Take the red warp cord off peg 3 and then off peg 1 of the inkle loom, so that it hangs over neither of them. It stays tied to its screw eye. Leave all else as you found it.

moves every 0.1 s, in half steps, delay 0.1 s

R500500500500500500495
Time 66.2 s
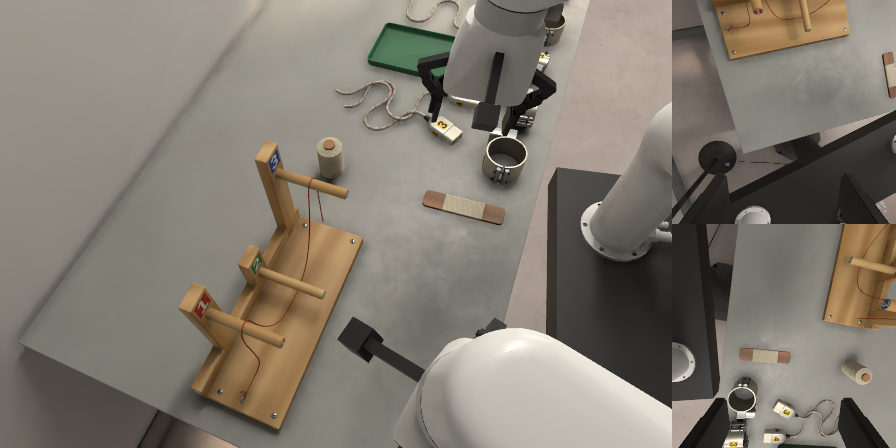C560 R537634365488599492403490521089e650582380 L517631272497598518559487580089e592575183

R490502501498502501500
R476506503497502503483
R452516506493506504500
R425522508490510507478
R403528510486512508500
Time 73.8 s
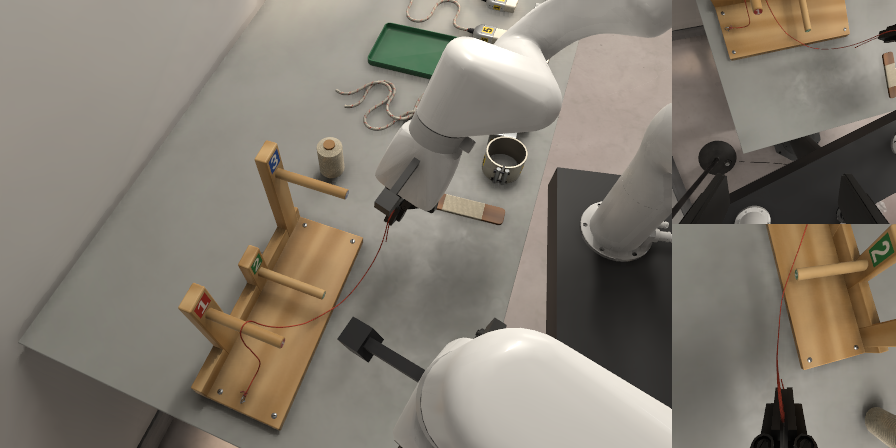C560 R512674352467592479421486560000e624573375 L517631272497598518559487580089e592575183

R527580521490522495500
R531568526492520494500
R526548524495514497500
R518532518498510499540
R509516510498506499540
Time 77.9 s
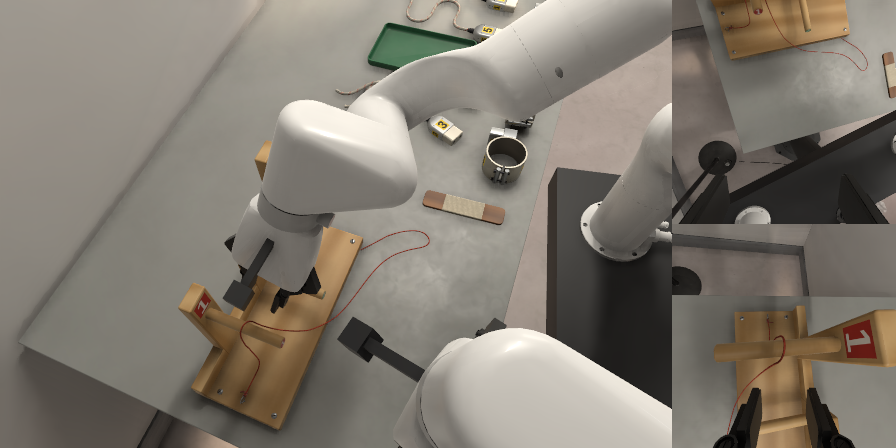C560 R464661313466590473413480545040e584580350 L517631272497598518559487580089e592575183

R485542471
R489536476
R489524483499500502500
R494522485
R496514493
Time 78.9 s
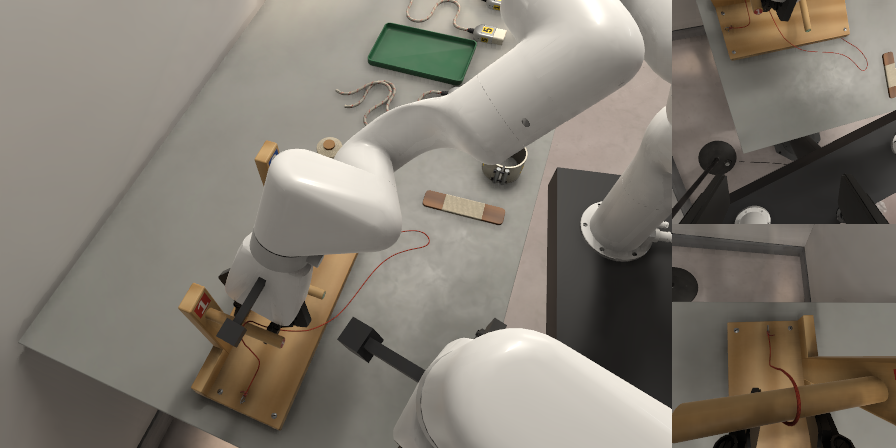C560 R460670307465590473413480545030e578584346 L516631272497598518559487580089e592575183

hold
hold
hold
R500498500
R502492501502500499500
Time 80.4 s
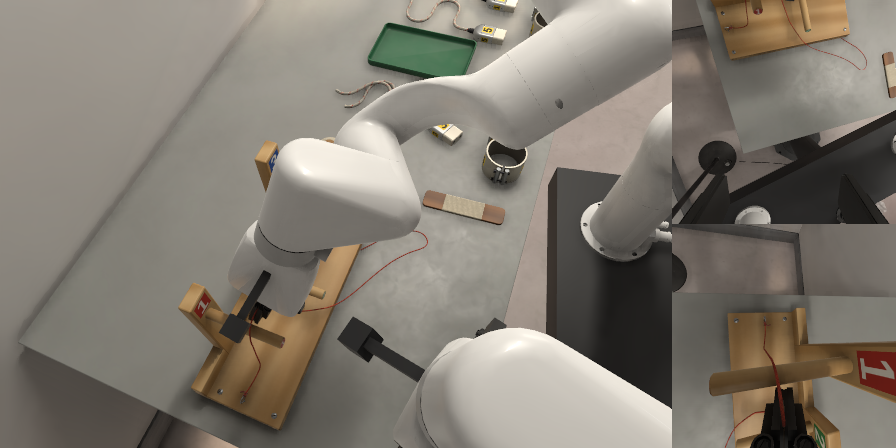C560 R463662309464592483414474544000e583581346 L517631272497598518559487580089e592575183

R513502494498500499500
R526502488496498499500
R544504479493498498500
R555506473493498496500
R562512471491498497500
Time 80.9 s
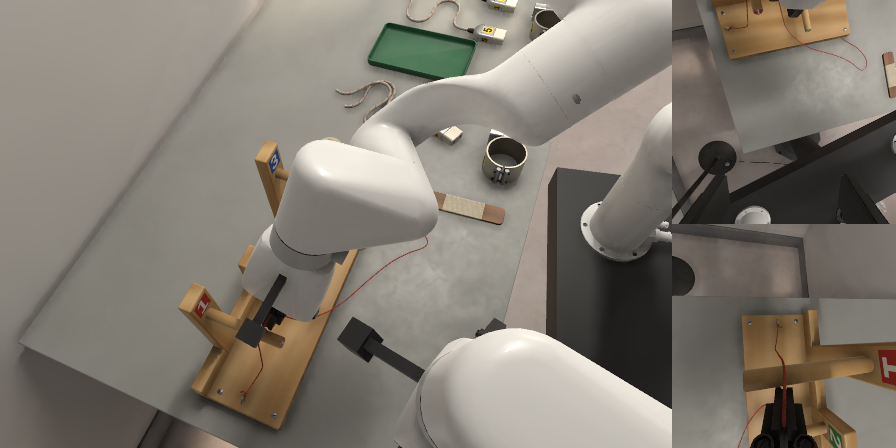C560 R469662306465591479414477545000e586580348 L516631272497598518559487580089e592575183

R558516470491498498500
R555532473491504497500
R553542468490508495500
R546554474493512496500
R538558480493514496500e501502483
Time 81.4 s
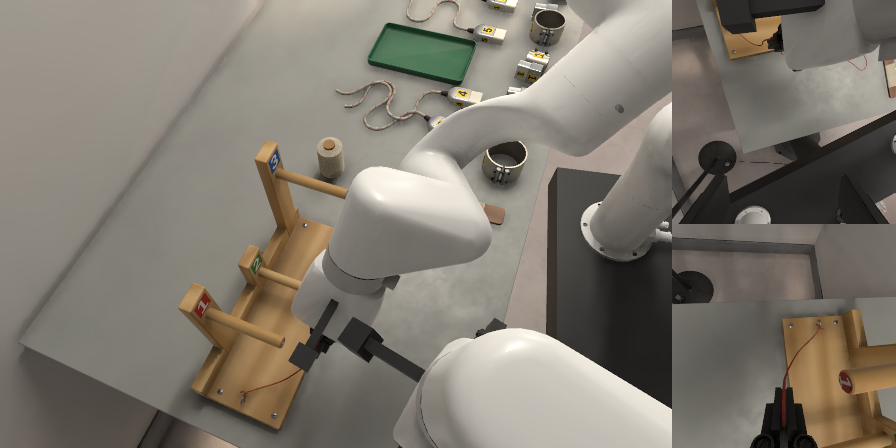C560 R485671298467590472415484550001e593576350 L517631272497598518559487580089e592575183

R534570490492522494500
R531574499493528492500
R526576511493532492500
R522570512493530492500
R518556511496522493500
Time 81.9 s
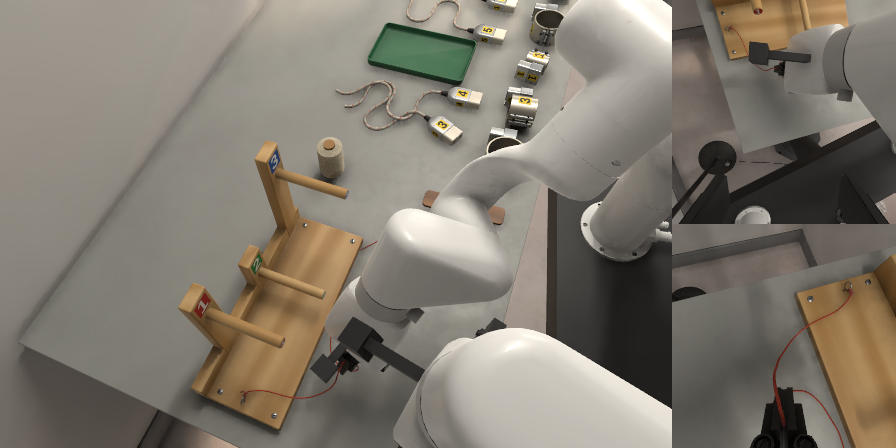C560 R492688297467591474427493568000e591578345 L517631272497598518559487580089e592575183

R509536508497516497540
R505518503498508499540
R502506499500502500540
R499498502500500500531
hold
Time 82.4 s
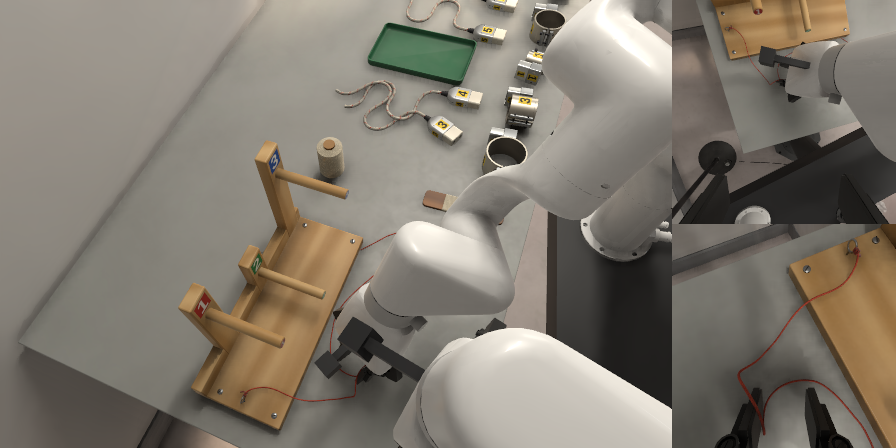C560 R494695299467591475434496575050e588580343 L517631272497598518559487580089e592575183

hold
hold
hold
hold
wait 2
R503492503502500501505
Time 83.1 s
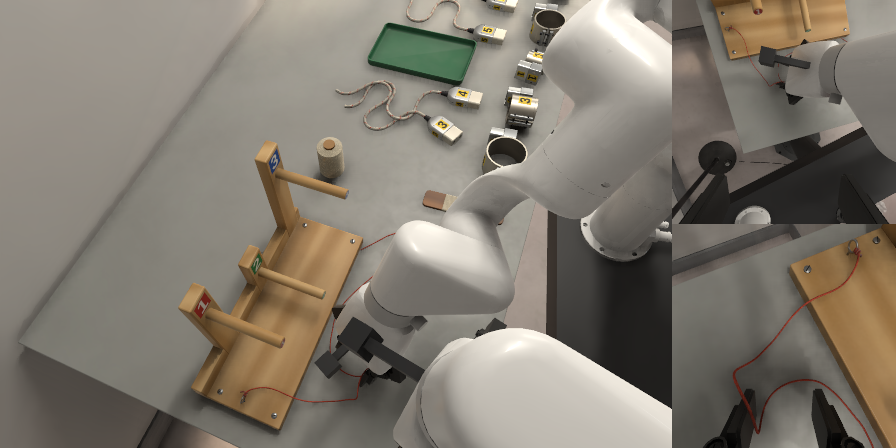C560 R494695299467591475434496575050e588580343 L517631272497598518559487580089e592575183

R509480510502500501517
R520460517504502501500
R529448527506504500519
R538434530507502502500
R545430539507502502515
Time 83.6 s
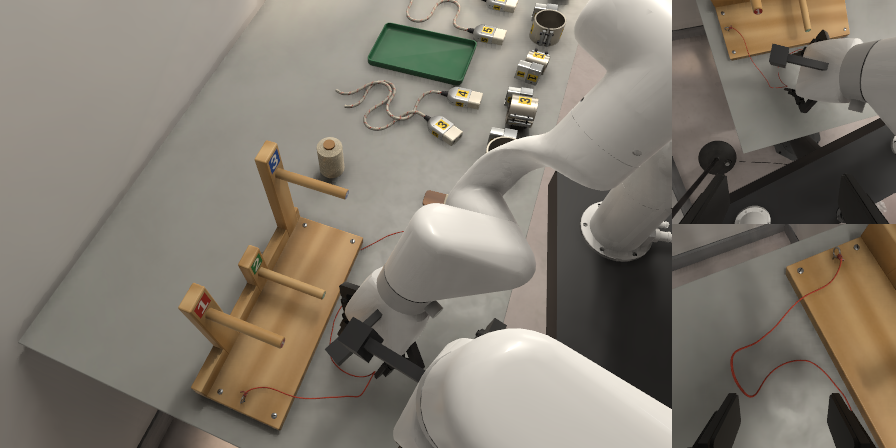C560 R500684304465591480435492576080e599575351 L516631272497598518559487580089e592575183

R547426540507502502500
R549428538508502500500
R544434535508504500500
R536442531506502500500
R528458523506502500500
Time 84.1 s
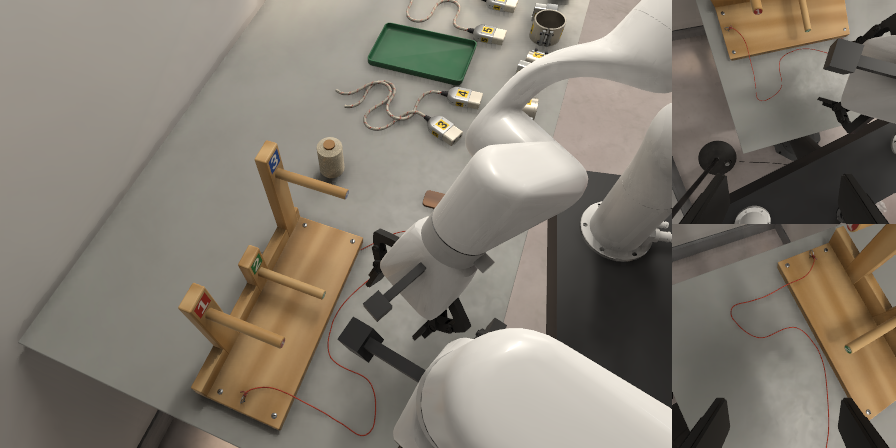C560 R511667312463592486437486577089e614572369 L517631272497598518559487580089e592575183

R517472516
R510488505
hold
R500498500
hold
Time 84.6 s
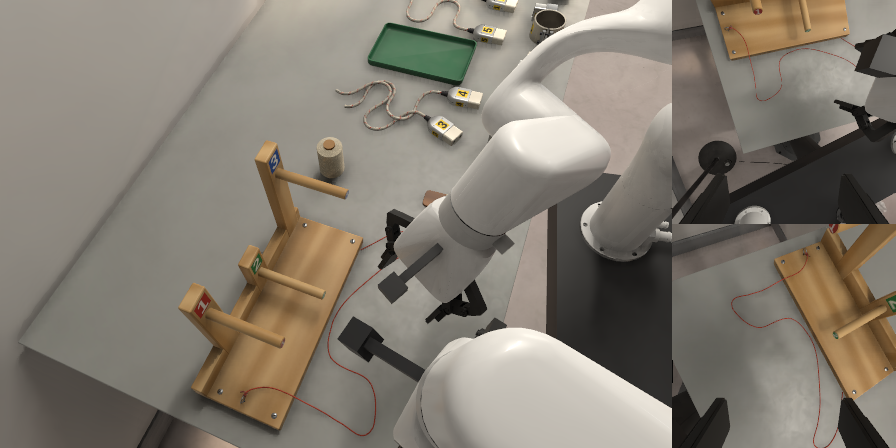C560 R514662315462592488438485577089e620573375 L517631272497598518559487580089e592575183

hold
hold
hold
hold
hold
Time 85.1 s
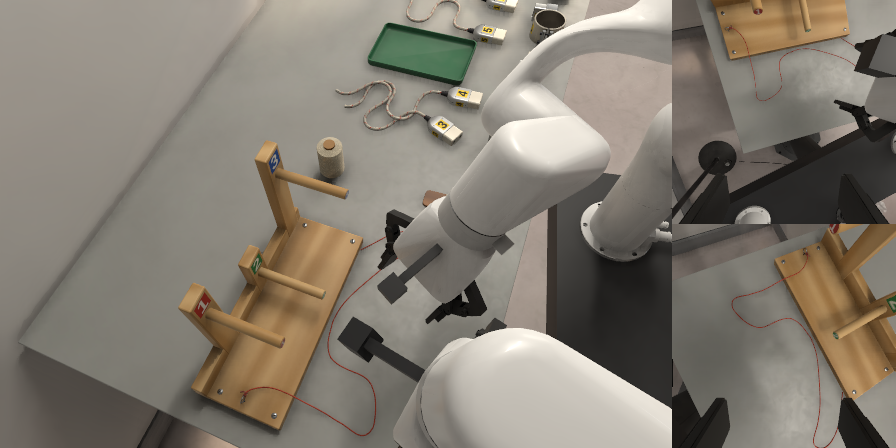C560 R514662315463592488438485577089e620573375 L517631272497598518559487580089e592575183

hold
hold
hold
hold
hold
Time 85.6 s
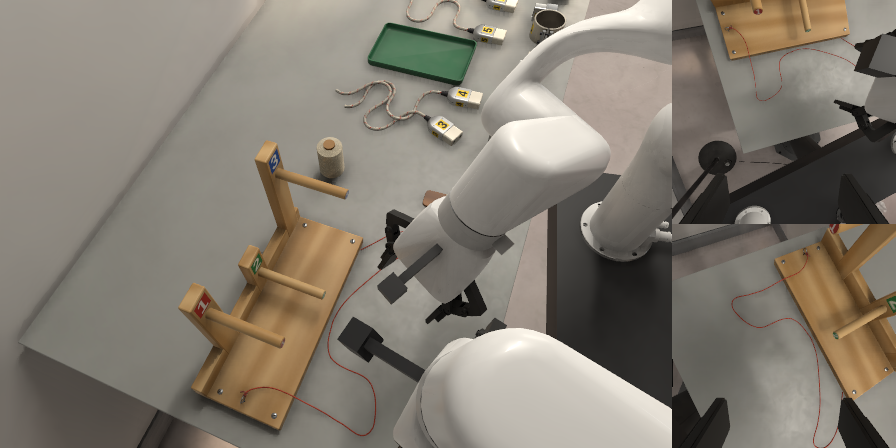C560 R514662315463592488438485577089e620573375 L517631272497598518559487580089e592575183

done
